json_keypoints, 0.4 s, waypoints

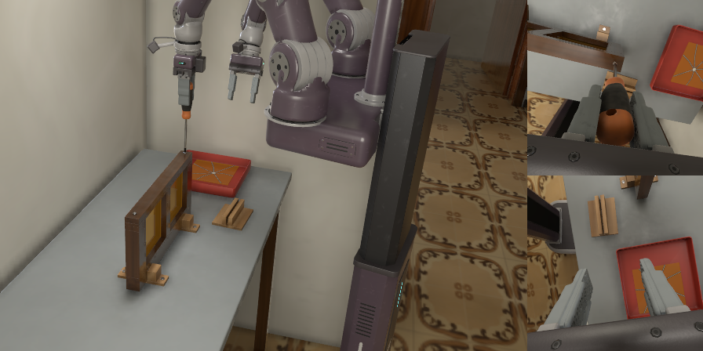R 387 -272 313, -8 42 -91, 98 19 0, 57. L 442 -32 369, 0 0 -100, 25 -97 0, 33. Base. Camera -326 1354 928, 32 -84 -44, -92 -39 8
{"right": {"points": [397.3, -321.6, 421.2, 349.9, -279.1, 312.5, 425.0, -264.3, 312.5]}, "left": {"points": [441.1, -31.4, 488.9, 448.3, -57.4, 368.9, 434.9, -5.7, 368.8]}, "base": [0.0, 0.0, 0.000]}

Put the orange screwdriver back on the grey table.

{"right": {"points": [392.3, -312.8, 429.7, 348.3, -266.7, 321.0, 423.9, -254.5, 322.6]}, "left": {"points": [438.8, -30.5, 516.5, 442.9, -42.0, 396.7, 436.7, -23.0, 396.4]}, "base": [0.1, -0.1, 0.000]}
